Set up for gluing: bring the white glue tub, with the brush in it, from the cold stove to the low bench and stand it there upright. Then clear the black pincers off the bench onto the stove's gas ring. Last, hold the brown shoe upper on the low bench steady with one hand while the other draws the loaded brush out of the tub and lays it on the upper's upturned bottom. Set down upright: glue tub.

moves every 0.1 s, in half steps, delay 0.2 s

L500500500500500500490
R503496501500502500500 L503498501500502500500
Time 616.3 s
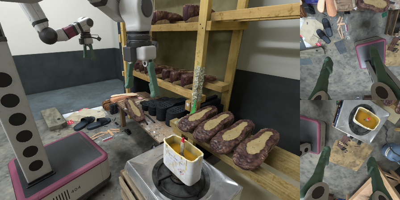C524 R493543363500600500571500430100e447457336 L397543528500600500571500430100e366505478

R505492502501508502500 L506492504501506497500
R511486504500516504500 L513484510503514492500
R516478506501524506500 L519476514504522489500
R524468509501532508500 L528468519505530487500
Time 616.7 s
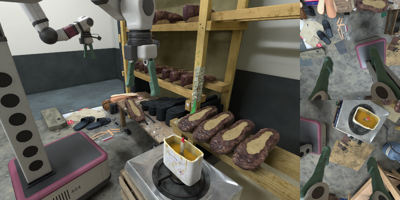C524 R494542364499600500568501426100e448456336 L398542528502600501569499427099e366505479

R529462512500540511500 L535460522506536482500
R532458513500544511500 L538456523507540480500
R530458513501546513500 L539458525509540481500
R529456512501546513500 L539458525509540481500
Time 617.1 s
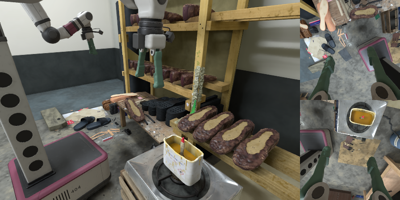C524 R500534366492600502542506409100e457447339 L406533533516599503545496411090e367504485

R531456511500546511500 L539456525507540480500
R532458513500546511500 L539454525507540480500
R532458514501546513500 L538452523507542480500
R532456513501546513500 L537452521507542480500
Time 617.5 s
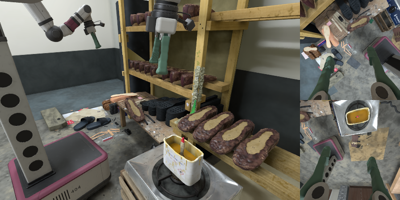C524 R506526368485599507511508401100e463443342 L413525538529596502519497402090e367502492

R532456513500544511500 L537454521507540480500
R532458513502544510500 L538454523508540479500
R532458513503546512500 L538454523508540479500
R532458513501546513500 L537454521507540480500
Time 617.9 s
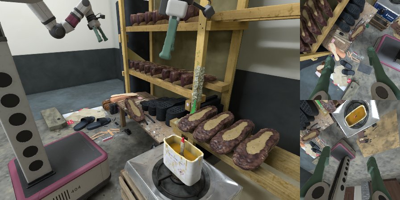C524 R514515372480597515471509405100e469441347 L423513543544590495483503402090e365497507

R532460513500546511500 L537456521507540480500
R532458514500546511500 L538456523508540479500
R533458512500544511500 L535454522507540482500
R531462511500540511500 L532458519506536482500
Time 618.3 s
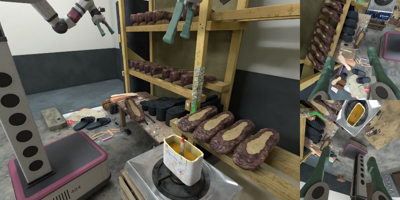C524 R521507374478595523442506418100e472442351 L430504548553584486457511410090e364492517

R524468511501534508500 L529464516506530484500
R517478508501526506500 L521474513505522487500
R512484503500516504500 L512482508503514492500
R507492501501508502500 L506490504502508495500
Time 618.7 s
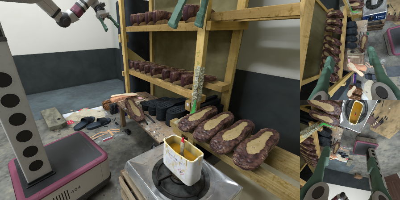C524 R527499377478593529421501438100e476443356 L437496552558578475438522425090e366483526

hold
L500500500500500500500
hold
hold
L500502500
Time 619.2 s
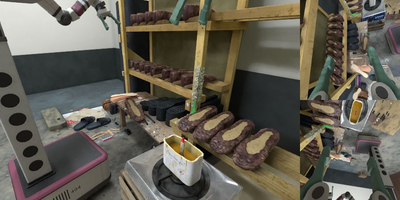C524 R528497377478593531418500443100e478443358 L439494552558576473435524428090e367480528

R500506500e500506500 L500506500e500508500
R500512500e500514500 L500514500e500514500
R500520500e500520500 L500520500e500520500
R500526500e500526500 L500526500e500526500
R498532501e500532500 L498532501e498534501
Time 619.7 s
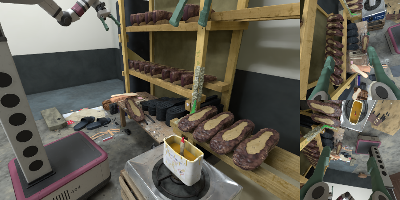C524 R528499377478593531418500443100e478445358 L439496552558576473435524428090e367482528

R498536501e500538500 L498538501e498540501
R500542500e500542500 L500542500e500542500
R500548500e501546502 L500548500e501544497
R500550500e501548502 L500550500e500546496
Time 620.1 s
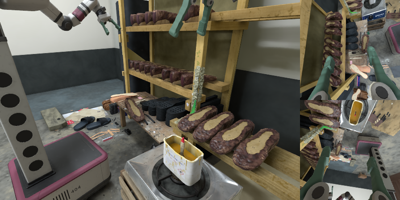C524 R528506377478593531418500443100e478452357 L438503552558576473435524428090e367489528

R500548500e501546502 L500548500e499544498
R500542500e500542500 L500540500e500542500
R500540500e500542500 L500540500e500542500
R500540500e500542500 L500542500e500542500
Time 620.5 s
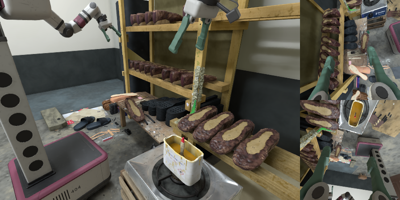C524 R528517377478593531418500443100e478462358 L439514552558576473435524428090e367499527

R500542500e500542500 L500542500e500542500
R500542500e500542500 L500542500e500542500
R500542500e500542500 L497542499e500542500
R500540500e500540500 L497540499e500540500
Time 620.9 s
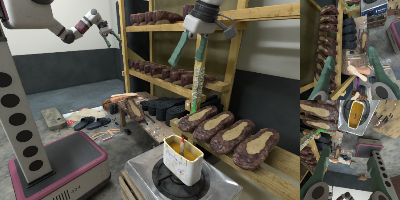C524 R528526377478593531418500443100e478471358 L439523552558576473435524428090e367508527

R500538500e500538500 L500538500e500538500
R500536500e500538500 L500536500e500538500
R500540500e500540500 L500540500e500540500
R500540500e499540498 L500540500e500540500
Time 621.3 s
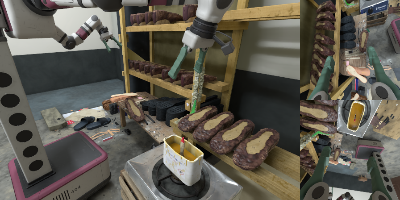C524 R528535377478593531418500443100e478480358 L438532552558576473435524428090e367517527

R500540500e499540498 L500540500e500540500
R500538500e499538498 L500538500e500540500
R500538500e500538500 L500538500e500540500
R500542500e500540500 L500542500e500540500
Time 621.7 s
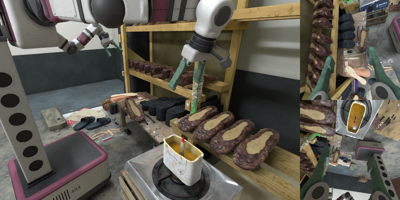C524 R528544377479593531418500443100e478489358 L439541552558576473435524428090e367526527

R498538501e500538500 L500538500e500538500
R500536500e499536498 L500536500e500538500
R499538498e500540500 L498538501e500540500
R500540500e500542500 L498540501e500542500
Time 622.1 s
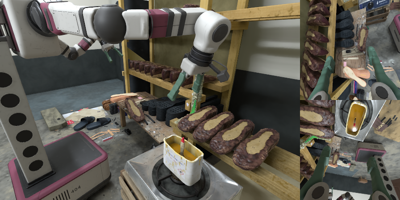C524 R528553377478593531418500443100e478498358 L439550552558576473435524428090e367535527

R500542500e500542500 L500542500e500542500
R500542500e500542500 L500542500e500542500
R500544500e500542500 L500544500e500542500
R500540500e500540500 L500540500e500540500
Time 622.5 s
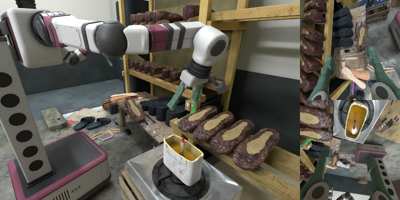C524 R528562377478593531418500443100e478507358 L439559552558576473435524428090e367544527

R500538500e500538500 L500538500e500540500
R500538500e499538498 L500538500e500540500
R500540500e500540500 L500542500e500542500
R500542500e500542500 L500542500e500542500
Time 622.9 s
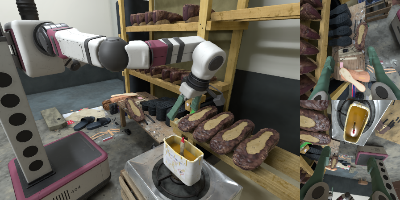C524 R528572377478593531418500443100e478518358 L439569552558576473435524428090e367555527

R500542500e500542500 L500542500e500542500
R500540500e499540498 L500540500e500540500
R500538500e499538498 L498538501e500540500
R500540500e500540500 L500540500e500540500
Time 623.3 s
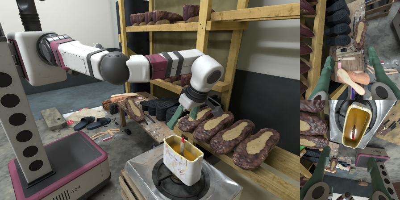C524 R528580377478593531418500443100e478525358 L439577552558576473435524428090e367562527

R498540501e500540500 L500540500e500540500
R500538500e499538498 L500538500e500540500
R500532500e499534498 L500532500e499538503
R500526500e499530498 L500526500e500534504
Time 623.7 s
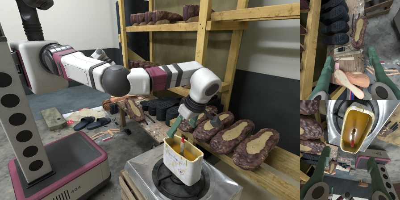C524 R528589377478593531418500443100e478534358 L439586552558576473435524428090e367571527

R500518500e500522500 L500520500e499524503
R500512500 L500512500e500514500
hold
hold
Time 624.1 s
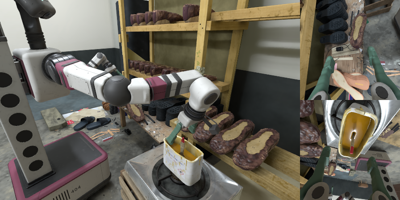C524 R528595377478593531418500443100e478541358 L439592552558576473435524428090e367578528

R498514501 L500502500
R498528501
R500546500
R500556500
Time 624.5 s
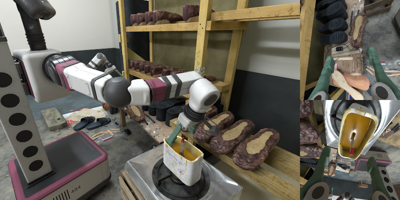C524 R528596377479593531418500443100e478542358 L439592552558576473435524428090e367579528

R500556500
R500548500
R500536500
R499524498497502499481
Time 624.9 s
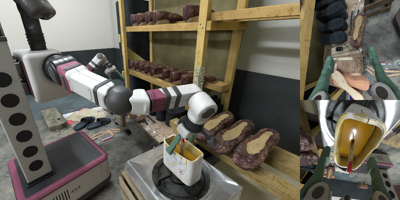C524 R528609377478592531418500443100e478551361 L439593552558576473435524428090e367579528

R500512500
R500506500500500500500
hold
hold
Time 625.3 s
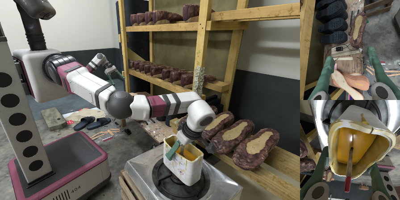C524 R528613377479593531418500443099e478554362 L439593552558576473435524428090e367579528

hold
hold
hold
R500500500500500500490
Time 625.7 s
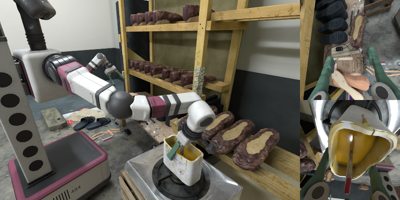C524 R528613377478593531418500443088e478554362 L439593552558576473435524428090e367579528

hold
hold
hold
hold
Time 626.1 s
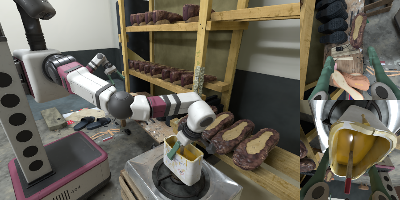C524 R528613377478593531418500443087e478554362 L439593552558576473435524428090e367579528

hold
R497496499
R497492499
R497486497
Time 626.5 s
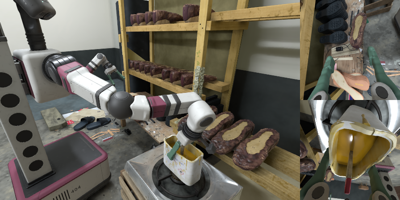C524 R528613377478593531418500443086e478554362 L439593552558576473435524428090e367579528

R494478496
R491474493
R490478491
R489478489
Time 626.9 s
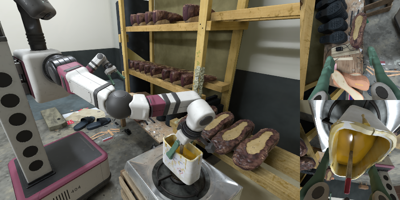C524 R527611376478593531418500443086e477552360 L439593552558577473435524428090e367579528

R486482488 L498500501
R488486492
R491490495
hold
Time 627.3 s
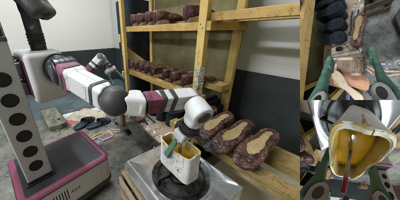C524 R524608374478593531418500443086e475547355 L439593552558577473435524428090e367579528

hold
hold
hold
hold
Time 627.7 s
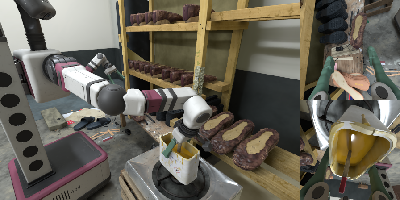C524 R523608374478593531418500443086e474545354 L439593552558577473435524428090e367579528

R500492500
hold
hold
hold
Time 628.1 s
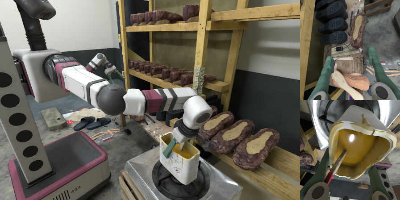C524 R523608374478593531418500443086e474545354 L439593552558577473435524428090e367579528

R497494508
R496494515499502498500
R494492527
R490492537500504500500
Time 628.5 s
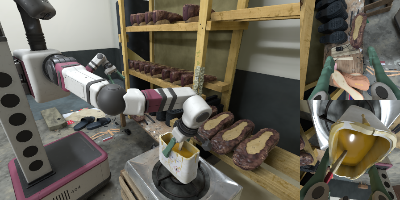C524 R523608376479593531417500444086e473545353 L439593552558577473435524428090e367579528

R487492551500506500500
R486492565500506500500
R482492575500508500500
R480494580502508499500
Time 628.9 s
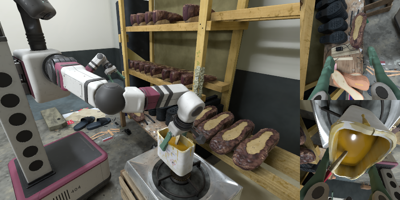C524 R521608385480593531416500446086e473544352 L439593552558577473435524428090e367579528

R479494583502508499500
R481494582500510500500
R479496583500510500500
R479498583502510499500
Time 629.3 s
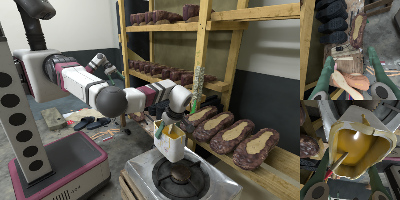C524 R517607403482593532412500452086e473547353 L439593552558577473435524428090e367579528

R479500583502510499500
R479502583503510501500
R479506583503510501500
R480510580502510499500
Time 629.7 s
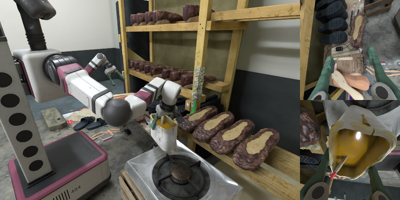C524 R512608421485593533409500459086e474558359 L439593552558577473435524428090e367579528

R483512581502510499500
R484516581503510501500
R490522578502510499500
R493526575500510500500
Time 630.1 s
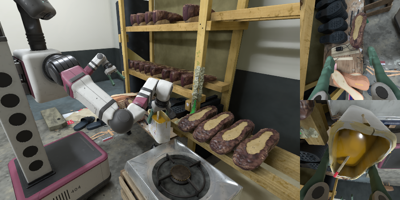C524 R508612439487593535406500467086e474575374 L439593552558577473435524428090e367579528

R496526567500508500500
R501526558502508499500
R504524546502506499500
R505522533500504500500
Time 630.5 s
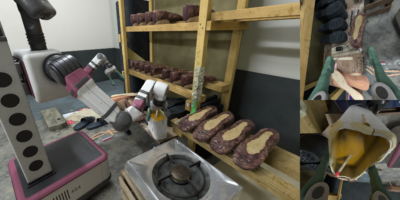C524 R507619455490593536404500473086e469587394 L439593552558577473435524428090e367579528

R505518522
R506512513
R504506505
R503502501
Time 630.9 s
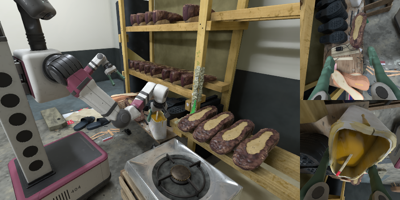C524 R509625462490593537403500476086e466590405 L439593552558577473435524428090e367579528

R502500499
R502498499499502498500
R501500497
R499500498
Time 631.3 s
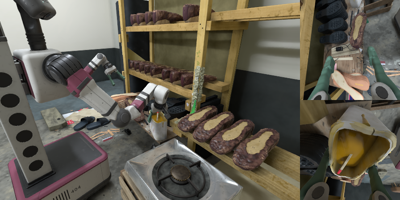C524 R509626463490593537403500476086e466590406 L439593552558576473435524428090e367579528

hold
hold
R500496500500500500500
hold
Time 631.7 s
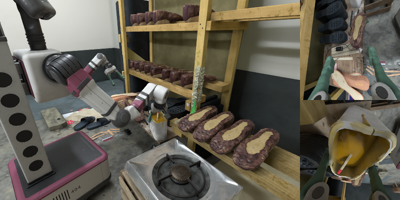C524 R509626463491593537403500477086e466590406 L439593552558576473435524428090e367579528

hold
hold
R499494498
hold
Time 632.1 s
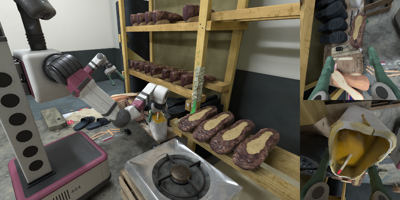C524 R509626463491593537403500477086e466590406 L439593552558576473435524428090e367579528

hold
R500494500500500500500
R501498502500500500514
hold
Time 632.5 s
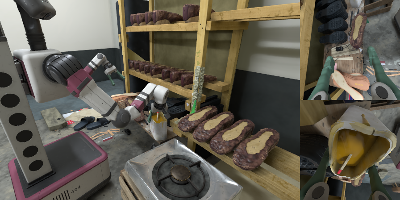C524 R509626462491593537403500477086e466590405 L439593552558576473435524428090e367579528

hold
hold
hold
R499502498
